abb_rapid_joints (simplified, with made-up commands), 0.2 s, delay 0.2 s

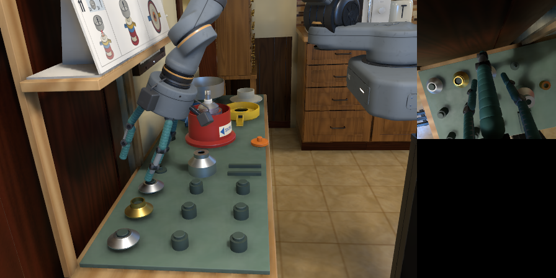R joints 25 -67 48 96 -54 27 48, 629 203 79, 43 0 -90, 45 -87 22, 80. Torso joints 830. Camera 374 932 434, 14 -92 -38, -99 -12 -6
MoveAbsJ [24.7,-66.8,47.9,96.3,-54.5,27.0,47.5], v10, fine, tool0;
g_MoveTo 79.6;
Set_torso [830.4];

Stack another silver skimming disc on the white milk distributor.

MoveAbsJ [26.0,-68.0,49.1,95.7,-56.0,26.2,49.5], v30, fine, tool0;
